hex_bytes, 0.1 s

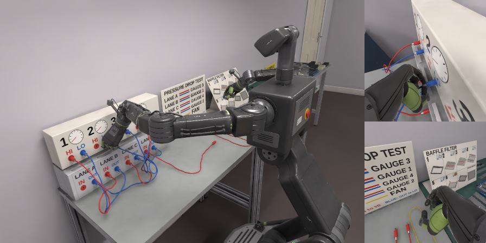R 234 548 1498, -57 81 -11, -7 9 99, 4, tips 17 33 107, 18 61 108, 6 43 74, -10 40 66, -22 39 59. L -371 567 1014, -21 86 47, 62 -25 74, 0, tips 16 -40 104, 20 -55 108, 7 -45 62, -10 -43 56, -22 -42 51. Base. Camera 738, -3 42 91, 100 6 0

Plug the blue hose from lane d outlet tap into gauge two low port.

800800800800800800F428008008008008008008008008008008008008008008007D67F57EA800800800FFF8008008008008008008008008008008008008008008008008007FD
